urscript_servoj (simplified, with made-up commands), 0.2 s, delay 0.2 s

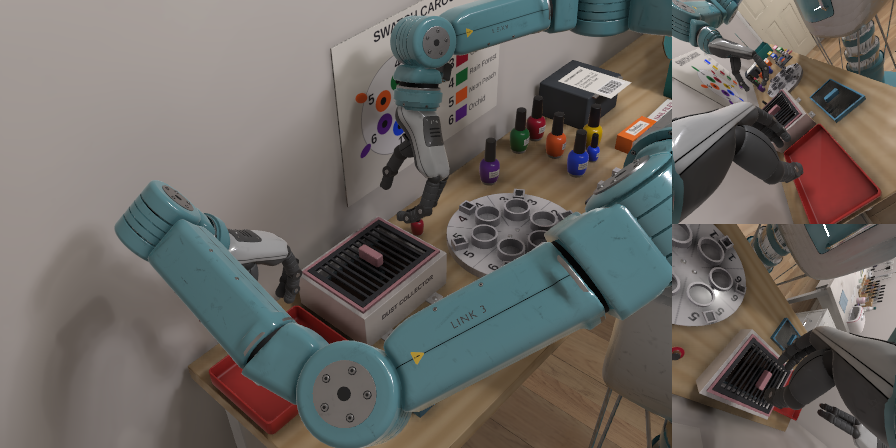R joints 94 -5 -87 68 -76 73 73, 465 144 167, 43 31 -85, -90 24 -37, 42, tips 15 18 124, 21 75 125, 4 76 125. L joints 48 55 -18 79 96 -104 -77, 460 396 148, 0 0 -100, 0 100 0, 37, tips 15 -21 124, 21 -73 126, 4 -73 125. Torso joints 291. Camera -111 748 808, 59 -50 -63, -70 -71 -9
right: servoj([1.6432, -0.0858, -1.5185, 1.1916, -1.3321, 1.2716, 1.2778])
right: rq_move(143)
right: set_thumb([0.015, 0.018, 0.124])
right: set_index([0.021, 0.075, 0.125])
right: set_middle([0.004, 0.076, 0.125])
left: servoj([0.8339, 0.9632, -0.3208, 1.3836, 1.6757, -1.8119, -1.3462])
left: rq_move(156)
left: set_thumb([0.015, -0.021, 0.124])
left: set_index([0.021, -0.073, 0.126])
left: set_middle([0.004, -0.073, 0.125])
set_torso([0.291])

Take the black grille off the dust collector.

right: servoj([1.6078, -0.1378, -1.5241, 1.0690, -1.3146, 1.1469, 1.7491])
right: set_thumb([0.015, 0.019, 0.124])
right: set_index([0.021, 0.075, 0.126])
left: servoj([0.8331, 0.9637, -0.3198, 1.3842, 1.6761, -1.8117, -1.3454])
left: rq_move(155)
left: set_thumb([0.015, -0.020, 0.124])
